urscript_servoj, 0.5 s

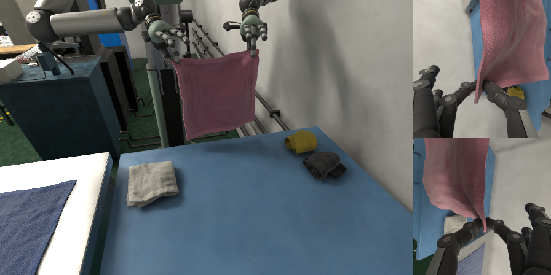R joints 46 32 -84 127 21 -75 51, 523 32 1157, 79 31 -53, 50 18 85, 0, tips 0 -7 145, 23 78 145, 0 10 148, -23 78 145. L joints -19 64 2 135 -24 -38 74, 524 285 1157, 82 -21 -53, -52 13 -85, 0, tips 0 8 145, 23 -78 145, 0 -9 147, -23 -78 145. Torso joints 935. Base. Camera 1197 2 1378, -77 14 -62, 20 98 -2
servoj([0.8004, 0.5560, -1.4658, 2.2146, 0.3708, -1.3122, 0.8979]) # right
rq_move(255) # right
set_thumb([0.000, -0.007, 0.145]) # right
set_index([0.023, 0.078, 0.145]) # right
set_middle([0.000, 0.010, 0.148]) # right
set_ring([-0.023, 0.078, 0.145]) # right
servoj([-0.3399, 1.1177, 0.0295, 2.3645, -0.4194, -0.6582, 1.2858]) # left
rq_move(255) # left
set_thumb([0.000, 0.008, 0.145]) # left
set_index([0.023, -0.078, 0.145]) # left
set_middle([0.000, -0.009, 0.147]) # left
set_ring([-0.023, -0.078, 0.145]) # left
set_torso([0.935])
set_base([0.000, 0.000, 0.0000])

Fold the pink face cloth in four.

servoj([0.8343, 0.5709, -1.5259, 2.2460, 0.4058, -1.3282, 0.9086]) # right
set_thumb([0.000, 0.018, 0.130]) # right
set_middle([0.000, -0.029, 0.123]) # right
servoj([-0.4292, 1.1324, 0.0777, 2.3929, -0.3750, -0.6542, 1.2669]) # left
set_thumb([0.000, -0.018, 0.130]) # left
set_middle([0.000, 0.029, 0.123]) # left
set_ring([-0.023, -0.077, 0.146]) # left
set_base([0.000, 0.000, 0.0001])
